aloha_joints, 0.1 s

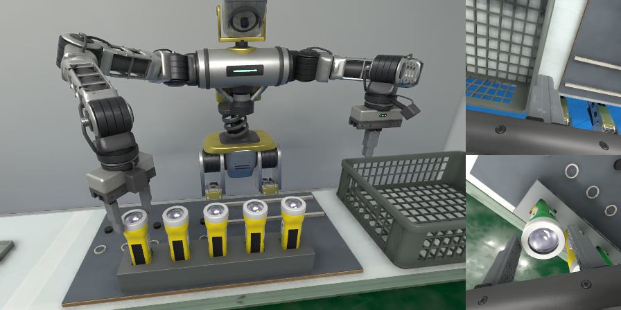R joints 111 44 -124 82 108 -73 158, 515 -293 181, 0 0 -100, -79 61 0, 60. L joints 81 67 -74 118 -89 99 -130, 378 284 219, 0 0 -100, -1 -100 0, 0. Torso joints 463. Base. Camera 957 -138 520, -89 10 -44, 12 99 -2
[1.417, 1.177, -1.285, 2.061, -1.555, 1.727, -2.274, 0.00, 1.931, 0.769, -2.171, 1.423, 1.888, -1.279, 2.757, 0.54, 0.463, 0.000, 0.000, 0.000]

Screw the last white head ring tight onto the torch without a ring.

[1.417, 1.177, -1.285, 2.061, -1.555, 1.727, -2.274, 0.00, 1.940, 0.770, -2.167, 1.424, 1.891, -1.290, 2.759, 0.54, 0.463, 0.000, 0.000, 0.000]
